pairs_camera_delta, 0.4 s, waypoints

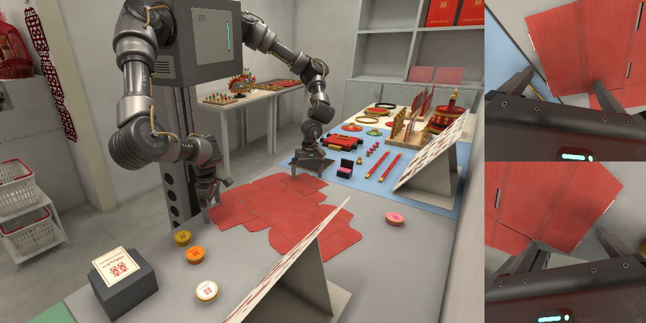R -107 173 956, 10 88 46, -23 47 -85, 110. L 285 61 1163, 0 92 40, -99 6 -12, 110. Base. Camera 577, -4 -90 -43

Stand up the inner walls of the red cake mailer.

R: position x=+0 y=+5 z=+2 rotation rx=-0.3 ry=+0.0 rz=+0.0 | L: position x=-1 y=+2 z=+1 rotation rx=-0.1 ry=-0.1 rz=+0.4 | base forward=+0 left=+0 turn_left=+0.0
